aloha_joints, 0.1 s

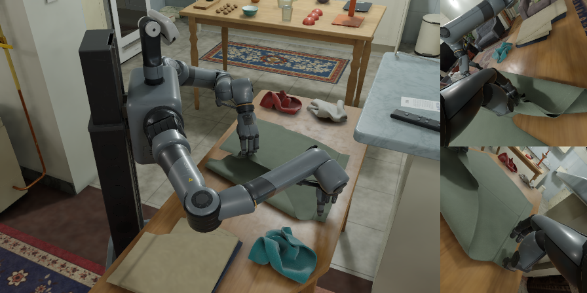R joints 21 78 -12 103 106 -71 -42, 552 -352 765, -1 0 -100, 47 88 0, 47, tips 17 14 124, 26 78 125, 6 78 125, -15 79 121. L joints 53 42 -52 140 68 -74 13, 357 -74 800, 0 0 -100, -8 100 0, 0, tips 18 -45 120, 25 -59 125, 6 -59 125, -13 -52 121. Torso joints 439. Base. Camera 115 -1265 1657, 11 82 -57, 99 -14 -1
[0.921, 0.729, -0.913, 2.446, 1.185, -1.299, 0.228, 0.00, 0.018, -0.045, 0.120, 0.025, -0.059, 0.125, 0.006, -0.059, 0.125, -0.013, -0.052, 0.121, 0.365, 1.355, -0.217, 1.790, 1.843, -1.245, -0.737, 0.49, 0.017, 0.014, 0.124, 0.026, 0.078, 0.125, 0.006, 0.078, 0.125, -0.015, 0.079, 0.121, 0.439, 0.000, 0.000, 0.000]

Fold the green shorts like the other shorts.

[0.921, 0.729, -0.913, 2.446, 1.185, -1.300, 0.229, 0.00, 0.021, -0.068, 0.109, 0.023, -0.040, 0.117, 0.006, -0.047, 0.120, -0.013, -0.053, 0.121, 0.357, 1.333, -0.234, 1.779, 1.822, -1.230, -0.758, 0.44, 0.016, 0.015, 0.124, 0.026, 0.077, 0.125, 0.006, 0.077, 0.125, -0.016, 0.077, 0.121, 0.439, 0.000, 0.000, 0.000]
